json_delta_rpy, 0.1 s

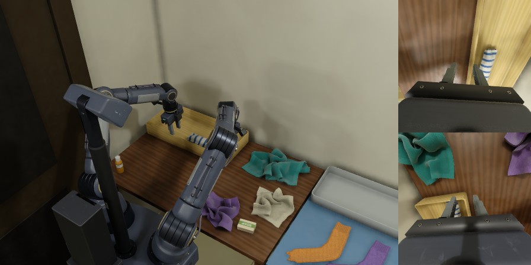R 590 -90 158, 9 0 -100, -99 12 -9, 40. L 565 200 161, 10 0 -100, 100 0 10, 40. Base. Camera -607 -828 1376, 62 47 -63, 57 -82 -5

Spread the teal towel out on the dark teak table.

{"right": {"position": {"x": 1.8, "y": -1.4, "z": -0.9}, "rotation": {"roll": 0.1, "pitch": 0.0, "yaw": -2.6}}}
